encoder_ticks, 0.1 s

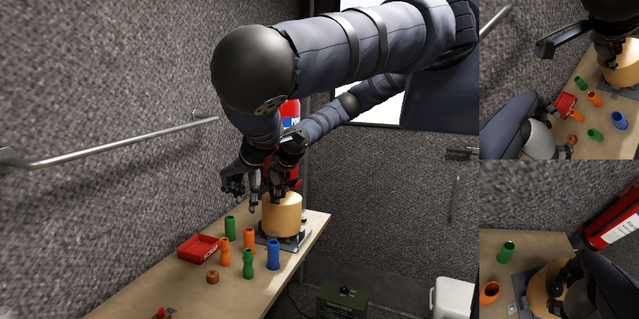R joints 57 4 -96 89 28 -106 127, 460 17 915, 0 0 -100, 75 -66 0, 17, tips 15 24 124, 16 69 126, 7 43 71, -10 40 62, -21 39 55. L joints 70 69 -105 127 27 -44 62, 423 224 977, 0 0 -100, -92 39 0, 29, tips 15 -17 124, 15 -77 125, 6 -44 74, -10 -40 66, -21 -39 60. Torso joints 848. Base. Camera -20 852 1305, 57 -78 -27, -81 -58 -2
2691,2099,959,3056,2362,847,3497,17,15,24,124,16,69,126,7,43,71,-10,40,62,-21,39,55,2841,2836,850,3497,2355,1543,2751,29,15,-17,124,15,-77,125,6,-44,74,-10,-40,66,-21,-39,60,848,0,0,2048

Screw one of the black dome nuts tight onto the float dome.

2750,2187,874,3172,2318,1035,3312,18,15,23,124,15,70,126,7,43,73,-10,40,64,-21,39,59,2841,2836,849,3496,2356,1545,2750,29,15,-17,124,15,-77,125,7,-43,75,-10,-40,66,-21,-39,60,848,0,0,2048
